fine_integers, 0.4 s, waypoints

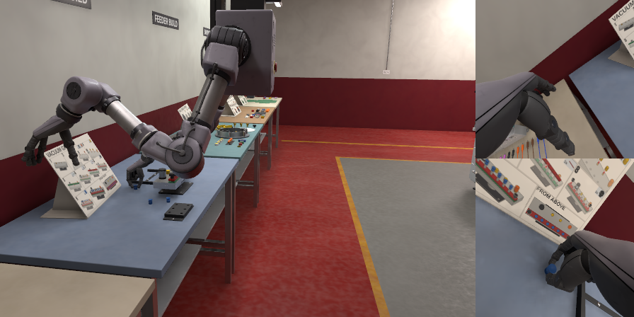R 575 -380 19, 0 0 -100, 100 -5 0, 6, tips 15 32 124, 22 61 125, 5 44 74, -11 40 66, -27 37 59. L 498 375 335, 0 0 -100, -100 0 0, 96, tips 15 12 123, 26 -105 124, 5 -106 125, -16 -106 122, -40 -102 103. Base. Camera -138 1378 615, 12 -96 -24, -99 -12 1
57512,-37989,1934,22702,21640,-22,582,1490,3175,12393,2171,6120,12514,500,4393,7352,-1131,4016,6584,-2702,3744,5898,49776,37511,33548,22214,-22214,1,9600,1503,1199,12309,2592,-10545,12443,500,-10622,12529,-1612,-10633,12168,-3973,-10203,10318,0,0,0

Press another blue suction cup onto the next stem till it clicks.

57524,-37977,1985,22699,21638,-28,0,1690,4575,11994,2071,4720,12014,500,4394,6920,-1136,4016,6065,-2707,3747,5471,49775,37524,33552,22215,-22214,-1,9600,1500,1194,12310,2592,-10540,12445,500,-10616,12531,-1611,-10632,12169,-3972,-10201,10319,-16,10,3
